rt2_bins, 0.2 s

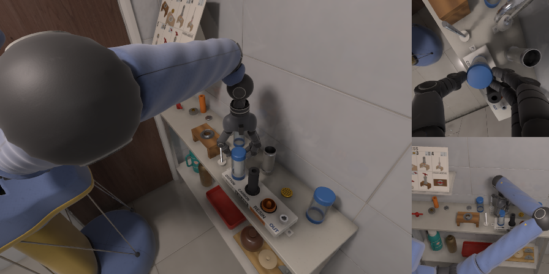R 634 -551 169, 1 0 -100, 76 -65 0, 48, tips 0 -39 176, 15 32 178, -15 31 178. Base. Camera 227 -919 716, 45 62 -65, 76 -65 -9

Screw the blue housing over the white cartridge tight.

0 128 128 128 128 128 127 199 128 128 128 128 129 128 128 128 128 128 128 128
